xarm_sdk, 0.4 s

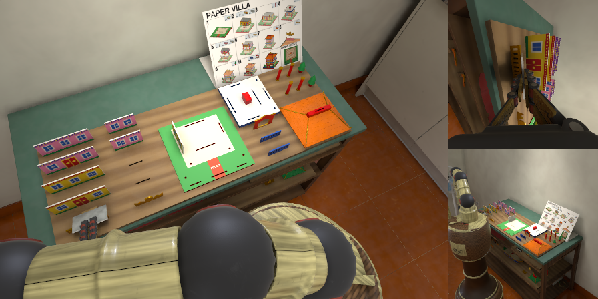R 532 229 60, 77 -36 -52, 47 -22 85, 3. Base. Camera 120 173 984, 27 -39 -88, -76 -65 6
arm.set_servo_cartesian([532.0, 229.4, 60.0, 121.4, 0.0, 65.0])
arm.set_gripper_position(18)
base.move(0.0, 0.0, 0.0)

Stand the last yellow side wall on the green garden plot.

arm.set_servo_cartesian([535.2, 228.2, 81.0, 122.8, -0.5, 65.5])
arm.set_gripper_position(0)
base.move(0.2, 0.1, 0.0)
